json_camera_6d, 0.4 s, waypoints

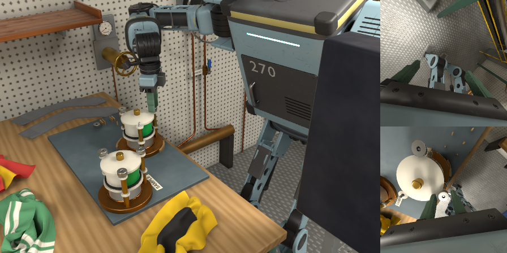R -122 -70 1184, 3 86 51, 15 -50 85, 34. L 389 254 1082, -24 75 62, -88 -43 18, 110. Base. Camera 1487, -3 -86 -51
{"right": {"position": [-0.122, -0.070, 1.184], "rotation": [-0.989, -0.053, 0.141, 0.148, -0.504, 0.851], "gripper": 0.034}, "left": {"position": [0.389, 0.254, 1.082], "rotation": [-0.401, 0.505, -0.765, -0.885, -0.430, 0.180], "gripper": 0.110}, "base": [0.000, 0.000, 0.000]}

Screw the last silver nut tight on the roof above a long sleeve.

{"right": {"position": [-0.124, -0.078, 1.179], "rotation": [-0.988, -0.055, 0.144, 0.152, -0.502, 0.851], "gripper": 0.034}, "left": {"position": [0.389, 0.254, 1.082], "rotation": [-0.401, 0.505, -0.765, -0.885, -0.429, 0.180], "gripper": 0.110}, "base": [0.000, 0.000, 0.000]}
